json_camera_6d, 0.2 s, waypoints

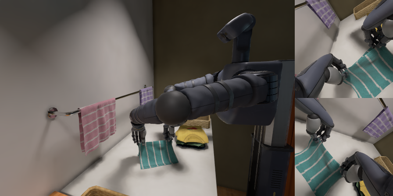R 123 242 860, -3 99 17, -55 -16 82, 0, tips 17 46 122, 22 58 126, 4 54 124, -12 51 122, -27 53 109. L -25 252 828, 8 98 19, 9 18 -98, 0, tips 18 -43 123, 22 -58 126, 4 -57 125, -12 -51 122, -28 -53 109. Base. Camera 492, -3 -98 -18
{"right": {"position": [0.123, 0.242, 0.860], "rotation": [-0.837, 0.066, -0.543, -0.546, -0.155, 0.823], "gripper": 0.000, "thumb": [0.017, 0.046, 0.122], "index": [0.022, 0.058, 0.126], "middle": [0.004, 0.054, 0.124], "ring": [-0.012, 0.051, 0.122], "little": [-0.027, 0.053, 0.109]}, "left": {"position": [-0.025, 0.252, 0.828], "rotation": [0.993, -0.091, 0.074, 0.090, 0.184, -0.979], "gripper": 0.000, "thumb": [0.018, -0.043, 0.123], "index": [0.022, -0.058, 0.126], "middle": [0.004, -0.057, 0.125], "ring": [-0.012, -0.051, 0.122], "little": [-0.028, -0.053, 0.109]}, "base": [0.000, 0.000, 0.000]}

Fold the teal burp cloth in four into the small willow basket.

{"right": {"position": [0.121, 0.216, 0.858], "rotation": [-0.823, 0.074, -0.563, -0.568, -0.145, 0.810], "gripper": 0.000, "thumb": [0.017, 0.057, 0.116], "index": [0.021, 0.045, 0.121], "middle": [0.004, 0.051, 0.122], "ring": [-0.012, 0.051, 0.122], "little": [-0.027, 0.053, 0.109]}, "left": {"position": [-0.027, 0.227, 0.824], "rotation": [0.990, -0.096, 0.099, 0.116, 0.183, -0.976], "gripper": 0.000, "thumb": [0.017, -0.057, 0.117], "index": [0.020, -0.046, 0.121], "middle": [0.004, -0.051, 0.123], "ring": [-0.012, -0.051, 0.122], "little": [-0.027, -0.053, 0.109]}, "base": [0.000, 0.000, 0.000]}
